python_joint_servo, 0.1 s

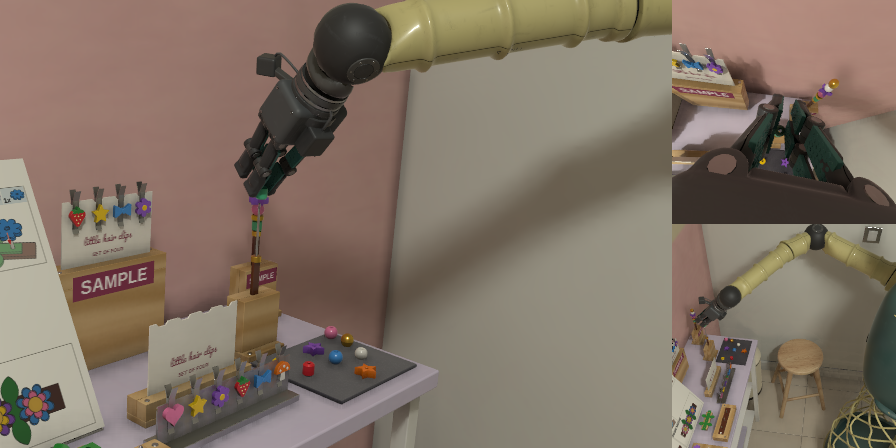R joints 103 5 75 84 62 63 78, 881 246 242, 65 15 -74, 22 -98 0, 14. Torso joints 638. Camera -65 674 435, 84 -49 -24, -48 -87 8
arm.servo_j([1.792, 0.095, 1.302, 1.474, 1.087, 1.093, 1.362])
arm.gripper.move(0.014)
torso.move(0.638)

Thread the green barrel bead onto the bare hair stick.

arm.servo_j([1.790, 0.093, 1.301, 1.462, 1.088, 1.088, 1.354])
arm.gripper.move(0.008)
